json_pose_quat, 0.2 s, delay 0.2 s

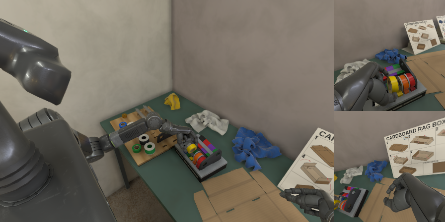R 519 -237 210, -5 78 -62, 95 -14 -26, 3, tips 15 33 124, 16 60 125, 6 44 74, -10 40 66, -21 39 60. L 489 146 106, 6 -55 -84, -97 17 -18, 28, tips 15 -17 124, 15 -75 125, 6 -45 62, -10 -42 56, -22 -42 51. Base. Camera 71 -235 741, 48 64 -60, 79 -61 -3
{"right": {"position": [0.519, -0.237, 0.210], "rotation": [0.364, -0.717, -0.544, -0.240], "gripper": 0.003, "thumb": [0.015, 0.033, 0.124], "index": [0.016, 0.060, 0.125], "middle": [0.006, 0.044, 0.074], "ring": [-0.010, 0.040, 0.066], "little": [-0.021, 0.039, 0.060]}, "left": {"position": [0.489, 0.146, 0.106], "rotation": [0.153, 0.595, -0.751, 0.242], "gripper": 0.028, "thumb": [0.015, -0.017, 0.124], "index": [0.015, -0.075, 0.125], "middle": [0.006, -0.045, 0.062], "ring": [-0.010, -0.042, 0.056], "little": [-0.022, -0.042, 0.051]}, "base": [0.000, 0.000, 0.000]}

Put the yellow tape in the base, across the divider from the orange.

{"right": {"little": [-0.021, 0.039, 0.059]}, "left": {"position": [0.501, 0.134, 0.086], "rotation": [0.222, 0.573, -0.722, 0.318], "gripper": 0.012, "thumb": [0.016, -0.035, 0.121], "index": [0.017, -0.058, 0.122]}}
